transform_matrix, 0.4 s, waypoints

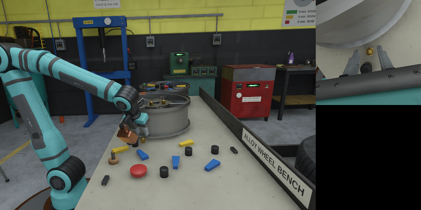R 285 -313 56, 47 4 -88, 9 -100 0, 40. Base. Camera -382 -809 435, 82 49 -28, 51 -86 -3
matrix: 0.881 0.088 0.465 0.285 0.079 -0.996 0.040 -0.313 0.467 0.002 -0.884 0.056; gripper: 0.040
base: 0.000 0.000 0.000

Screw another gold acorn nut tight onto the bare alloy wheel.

matrix: 0.880 0.106 0.464 0.284 0.094 -0.994 0.048 -0.314 0.466 0.001 -0.885 0.026
